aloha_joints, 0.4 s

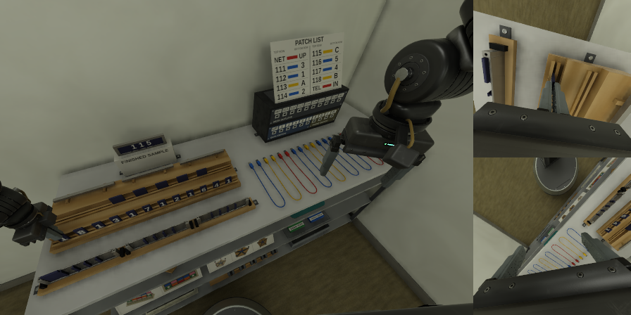R joints 142 43 -112 141 -70 35 -155, 350 -263 405, 0 0 -100, 30 95 0, 110. L joints 88 74 -119 91 -60 -1 37, 403 580 77, 0 0 -100, 94 34 0, 4. Torso joints 893. Camera 130 -5 709, 68 -4 -73, -6 -100 0
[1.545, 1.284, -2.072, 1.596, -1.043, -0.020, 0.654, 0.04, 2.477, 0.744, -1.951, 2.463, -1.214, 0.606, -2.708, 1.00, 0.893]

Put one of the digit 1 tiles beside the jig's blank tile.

[1.609, 1.325, -2.040, 1.658, -1.137, -0.028, 0.672, 0.00, 2.478, 0.746, -1.951, 2.465, -1.214, 0.606, -2.707, 1.00, 0.893]
